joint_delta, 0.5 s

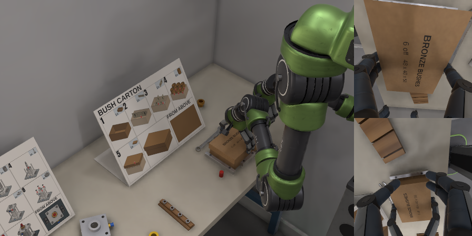R joints -22 -22 125 -18 -67 -152, 372 -136 112, 0 0 -100, -100 6 0, 50, tips 0 -34 145, 12 33 147, -12 33 147. L joints -41 -9 107 -23 -64 -132, 390 -21 64, -1 -13 -99, 100 1 -1, 116, tips 0 67 145, 12 -66 146, -12 -66 146. Torso joints 752. Base. Camera -241 997 1249, 50 -54 -68, -73 -69 2

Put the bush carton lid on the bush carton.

R500500500500500500499t500500500i500499500m500500500 L503498539508467482510t500506500i500494500m500494500
